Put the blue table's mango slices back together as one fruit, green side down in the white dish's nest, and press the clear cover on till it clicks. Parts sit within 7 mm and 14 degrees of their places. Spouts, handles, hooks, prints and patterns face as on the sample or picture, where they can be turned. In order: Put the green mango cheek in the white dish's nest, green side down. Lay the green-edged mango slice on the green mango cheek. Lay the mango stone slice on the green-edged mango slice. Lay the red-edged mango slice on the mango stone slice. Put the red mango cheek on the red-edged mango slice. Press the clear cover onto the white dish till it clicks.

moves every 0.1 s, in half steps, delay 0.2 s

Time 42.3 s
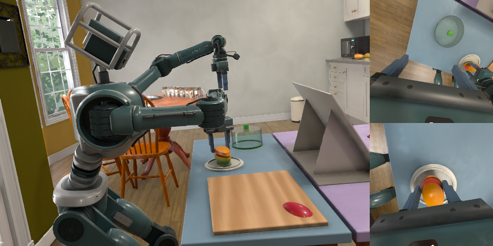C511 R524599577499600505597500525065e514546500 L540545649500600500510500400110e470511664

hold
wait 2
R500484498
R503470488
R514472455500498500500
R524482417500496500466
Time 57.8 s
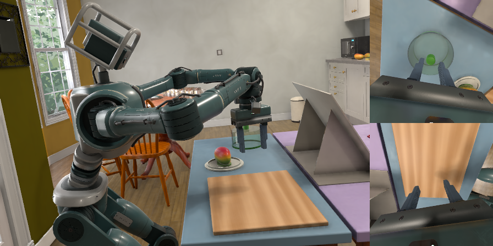C511 R544577496500600501403500476060e493537441 L562583633500600501510501400036e489526651

R500500500
hold
hold
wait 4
L498522500
L496540502500500502497
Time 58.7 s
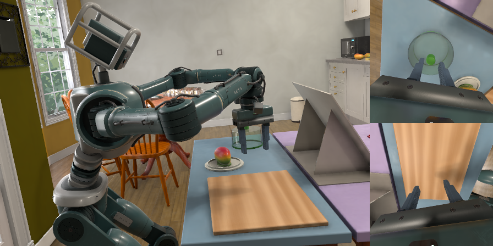C511 R544577495500600500403500476060e493537441 L562583633500600501510501400036e489526651

R500500502 L498542502
L500532500
L500516500
L498506500500500500497
L498500500500500500497
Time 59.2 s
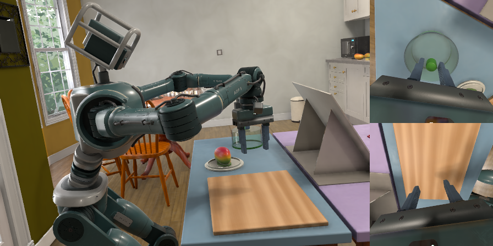C511 R544577495500600500403500476060e493537441 L561592633499600501509501400033e489530651

hold
L500500500500500500497
hold
L500500500500500500497
hold
